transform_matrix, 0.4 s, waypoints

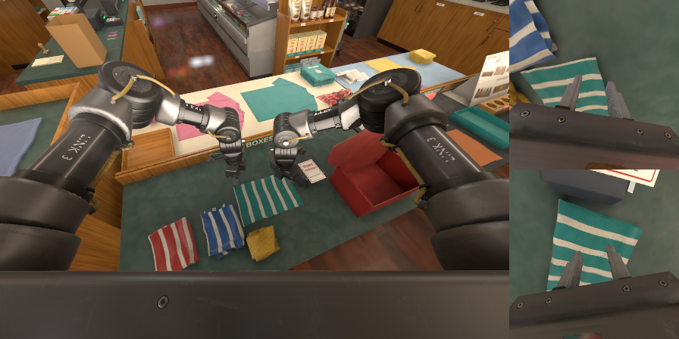R 509 -128 887, 5 -13 -99, -66 -74 7, 40. L 520 75 887, -5 -2 -100, 99 -16 -5, 40. Base. Head 0 54. Camera 123 0 1506, 58 0 -81, 0 -100 0
right matrix: 0.746 -0.664 0.048 0.509 -0.654 -0.744 -0.134 -0.128 0.125 0.069 -0.990 0.887; gripper: 0.040
left matrix: 0.154 0.987 -0.050 0.520 0.988 -0.155 -0.025 0.075 -0.032 -0.045 -0.998 0.887; gripper: 0.040
base: 0.000 0.000 0.000
head: -0.001 0.950

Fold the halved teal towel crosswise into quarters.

right matrix: 0.964 -0.238 0.117 0.443 -0.232 -0.971 -0.063 -0.109 0.129 0.034 -0.991 0.887
left matrix: 0.600 0.800 0.004 0.532 0.800 -0.600 0.000 0.048 0.002 0.004 -1.000 0.887
head: -0.002 0.949
